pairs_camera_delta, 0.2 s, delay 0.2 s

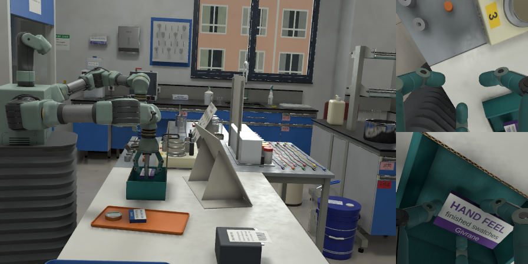R -205 168 1628, -5 98 17, -4 -17 98, 61, tips 0 -39 146, 33 18 146, -33 19 146. L -287 -4 1970, -5 98 17, 98 2 18, 52, tips 0 34 135, 29 -17 135, -29 -17 135. Base. Camera 1389, 5 -98 -17

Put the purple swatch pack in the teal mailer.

R: position x=-2 y=+62 z=+10 rotation rx=+0.2 ry=-0.1 rz=-0.2 grip=-15 thumb thumb_x=+0 thumb_y=+10 thumb_z=-2 index index_x=-15 index_y=-6 index_z=-4 middle middle_x=+16 middle_y=-6 middle_z=-4 | L: position x=+0 y=+0 z=-2 grip=+1 thumb thumb_x=+0 thumb_y=+0 thumb_z=+0 index index_x=+0 index_y=+0 index_z=+0 middle middle_x=+0 middle_y=+1 middle_z=+0 | base forward=+0 left=+0 turn_left=+0.0
